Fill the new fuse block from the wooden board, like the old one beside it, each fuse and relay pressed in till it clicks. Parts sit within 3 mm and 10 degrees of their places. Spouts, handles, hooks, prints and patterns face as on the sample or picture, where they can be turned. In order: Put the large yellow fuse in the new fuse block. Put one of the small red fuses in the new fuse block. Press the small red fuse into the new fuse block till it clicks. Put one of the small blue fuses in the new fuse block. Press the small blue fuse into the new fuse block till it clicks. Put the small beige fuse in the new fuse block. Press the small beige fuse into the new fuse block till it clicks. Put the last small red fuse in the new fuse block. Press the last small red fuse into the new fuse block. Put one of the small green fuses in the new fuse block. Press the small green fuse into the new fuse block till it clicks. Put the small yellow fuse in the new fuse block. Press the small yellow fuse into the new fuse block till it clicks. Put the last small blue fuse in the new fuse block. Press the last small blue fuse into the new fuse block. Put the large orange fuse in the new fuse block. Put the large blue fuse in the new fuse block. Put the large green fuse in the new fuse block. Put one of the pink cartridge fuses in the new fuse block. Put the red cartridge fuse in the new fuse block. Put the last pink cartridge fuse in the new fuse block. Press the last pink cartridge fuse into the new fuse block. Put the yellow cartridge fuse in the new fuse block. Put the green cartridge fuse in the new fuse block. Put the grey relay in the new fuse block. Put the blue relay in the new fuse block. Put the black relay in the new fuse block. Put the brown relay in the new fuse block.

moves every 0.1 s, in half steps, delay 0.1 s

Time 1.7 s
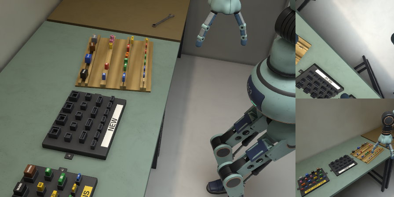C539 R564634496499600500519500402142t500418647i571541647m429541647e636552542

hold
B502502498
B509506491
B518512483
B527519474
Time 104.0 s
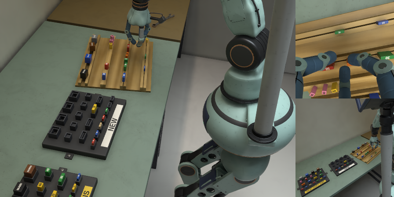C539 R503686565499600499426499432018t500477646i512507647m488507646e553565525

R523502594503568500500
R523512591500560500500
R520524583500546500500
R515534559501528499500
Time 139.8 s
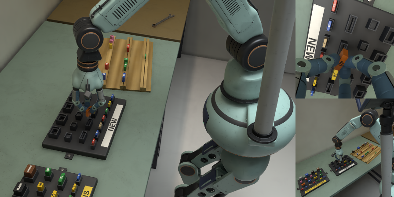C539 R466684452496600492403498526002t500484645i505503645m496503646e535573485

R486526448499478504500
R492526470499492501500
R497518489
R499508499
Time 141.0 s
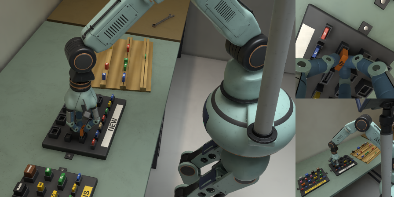C539 R464693445496600491402498518002t500484645i505503645m496503646e530579481

R500504506503500500500
R499504499510502498500
R498508493516500498500
R498512493513500498500
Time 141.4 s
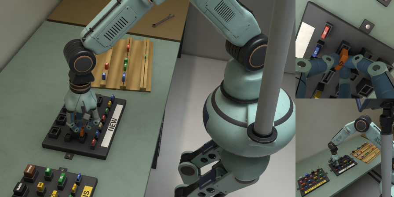C539 R464694445497600497402497518002t500484645i505503645m496503646e529581479

R500516497
R500518500
R500520500
R500524500
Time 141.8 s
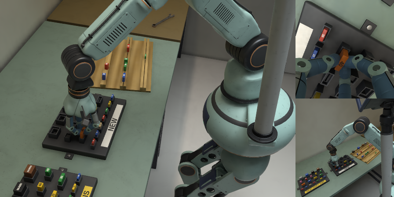C539 R464695445497600499402497519002t500484645i505503645m496503645e528582478

R500526500
R500522500
hold
R500514500
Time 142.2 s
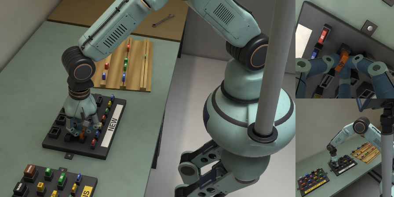C539 R464696445497600499402497519002t500484645i505503645m496503645e528583477

R500506500
R500500500
R500498500
R500498500
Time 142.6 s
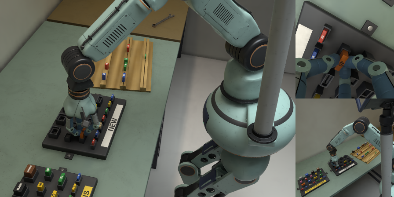C539 R464696445497600500402498519002t500484645i505503645m496503646e528582478

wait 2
Rt500494499i499499498m502498497
Rt500486499i507504501m493504501
Rt500488497i506504501m493504501
Rt500488499
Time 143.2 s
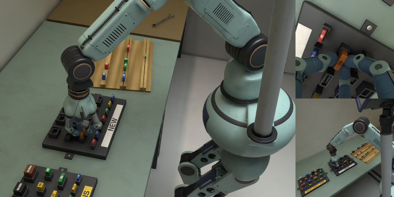C539 R464696445497600499402497519015t500474644i509505646m491505646e528582478

Rt500499501
Rt500502503
Rt500504503
hold
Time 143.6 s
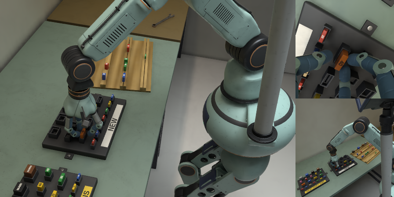C539 R464696445497600499402497519020t500472645i511506646m489507647e528582478

hold
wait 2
R500494500
R500484500
R500462503
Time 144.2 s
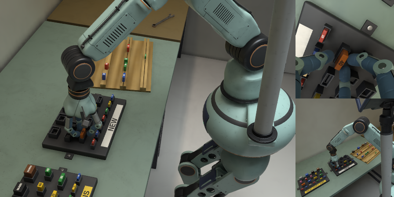C539 R464695445497600499402498519019t500473646i511506646m489507647e529581478

R503444511
R517446543500498500500
R526462577499496499500
R533478598500494497500
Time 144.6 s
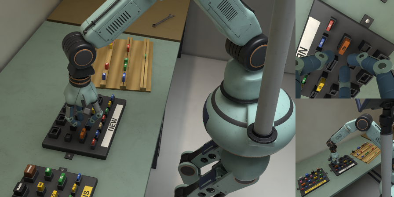C539 R465686449497600499402497518019t500474646i511506646m489507647e533576481

R533492604501494499500
R535500605501496499500
R535502603501496499500
R536500604501494499500
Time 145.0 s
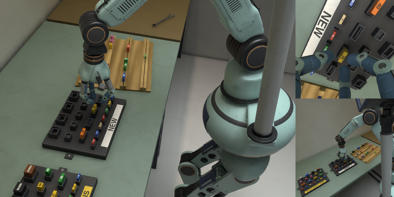C539 R472683471498600499401498514019t500474646i511506646m488507647e541568492

R535500605501494499500
R533500604501496499500
R535500605501496499500
R535500603501494499500
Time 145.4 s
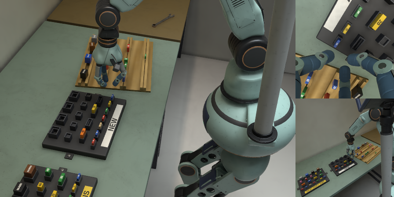C539 R480683495498600499401498510019t500474646i511506646m488507647e547564501

R535502603503494500500
R532516594503496500500
R526532580501496499500
R515544551
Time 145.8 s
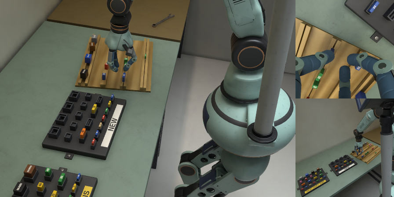C539 R487684517498600499400498506019t500474646i511506646m488507647e551562508

R506546520
R502532504
R500514500
hold
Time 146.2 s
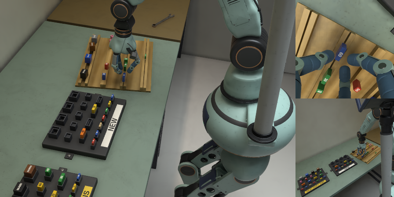C539 R489693524499600499400499505019t500474646i511506646m488507647e547565511

R500502500
hold
hold
R500506500
R500514500
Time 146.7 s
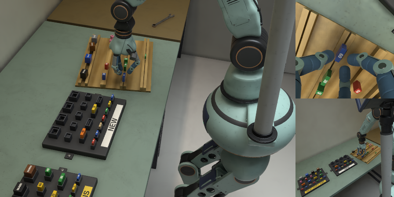C539 R490694524499600500400499505019t500474646i511506646m488507647e546565511

R500520500
R500524500
R500518500
R501512501
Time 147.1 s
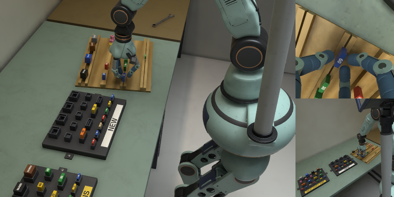C539 R490699524499600500400499505019t500474646i511506646m488507647e543567512

hold
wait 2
Rt500504500i496498500m504497500
hold
Rt500504500i496498500m505497500
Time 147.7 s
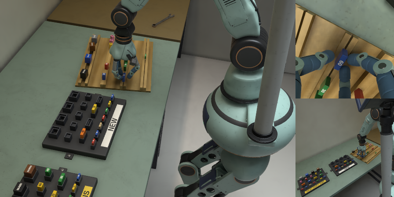C539 R490699524499600500400499505016t500475646i510506647m490506647e542568512

Rt500504500i496498500m505497500
Rt500504500i496498500m505498500
Rt500504500i496498500
Rt500505500m502499499
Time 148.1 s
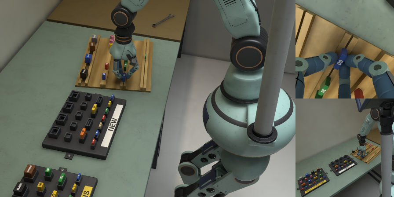C539 R490699524499600500400499505008t500480646i507504647m493503648e542568512

R500498500t500506497i491495494m510494493
R500494500t500517491i477487482m524486481
R499488499t500526483i467481467m535480466
R497468497t500528482i465480464m537480463
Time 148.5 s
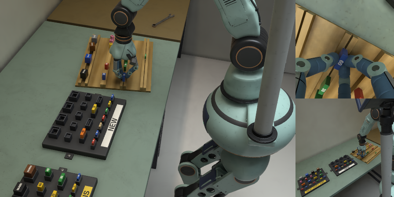C539 R490698524499600500400499505004t500483646i505502646m495502647e543567512

R497448492
R489438468499502501500
R477440440497504500500
R470464419497504500500
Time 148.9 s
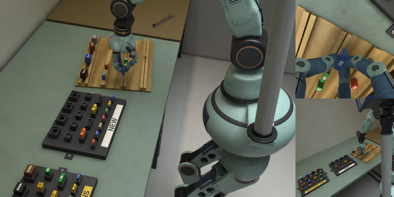C539 R488687519498600499400498506002t500483645i505502646m495502646e550563508

R464486407496504502500
R464498402494506503500
R464500402494506503500
R465500400494504500500
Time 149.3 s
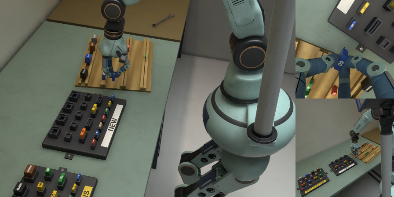C539 R481683501497600497400498510002t500483645i505502646m495502646e549563503

R464500402494504500500
R463500403494506503500
R464502402494506503500
R465508406494504503500
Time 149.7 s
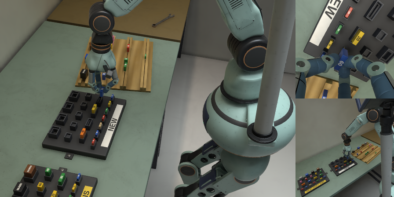C539 R473683479496600494401497514002t500483645i505502646m495502646e543567496

R470514416496504502500
R477522440
R485526464
R494520486
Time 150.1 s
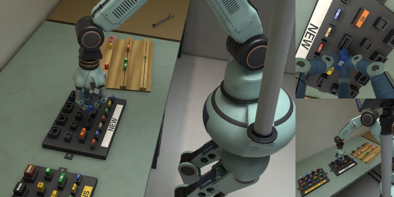C539 R467686461496600492401497517002t500483645i505502646m495502646e536572489

R500512497
R501506501497500500500
hold
hold
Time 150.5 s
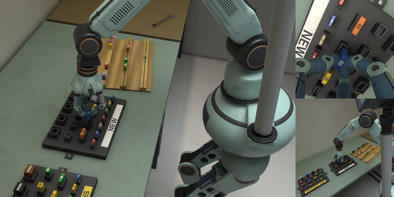C539 R466689459495599491401497517002t500483645i505502646m495502646e534574488

hold
R499510501501498501500
R499522501
R499518501
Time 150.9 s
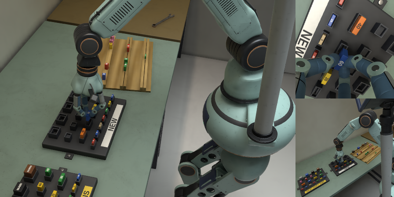C539 R466691459495599491401496516002t500483645i505502646m495502646e533575488

R500510503
R502504504
R502502504503500500500
R500504500510500498500
